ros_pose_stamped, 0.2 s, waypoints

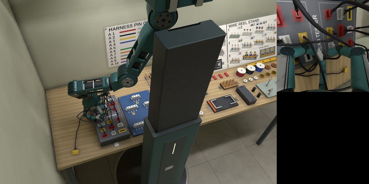R 163 276 843, -39 -17 -90, -74 64 20, 31, tips 0 -25 138, 19 11 137, -22 12 138. Base. Camera -630 386 1924, 61 -26 -75, -38 -93 2
pose: {position: {x: 0.1628, y: 0.2761, z: 0.8435}, orientation: {x: 0.426, y: -0.878, z: -0.009, w: 0.220}}
gripper: {position: 0.0310}
thumb: {thumb_x: 0.0000, thumb_y: -0.0248, thumb_z: 0.1381}
index: {index_x: 0.0187, index_y: 0.0108, index_z: 0.1369}
middle: {middle_x: -0.0216, middle_y: 0.0124, middle_z: 0.1382}
base: {forward: 0.0000, left: 0.0000, turn_left: 0.000}

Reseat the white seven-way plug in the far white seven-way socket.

pose: {position: {x: 0.1628, y: 0.2761, z: 0.8415}, orientation: {x: 0.427, y: -0.880, z: -0.007, w: 0.210}}
gripper: {position: 0.0189}
thumb: {thumb_x: 0.0000, thumb_y: -0.0188, thumb_z: 0.1341}
index: {index_x: 0.0127, index_y: 0.0078, index_z: 0.1329}
middle: {middle_x: -0.0136, middle_y: 0.0074, middle_z: 0.1332}
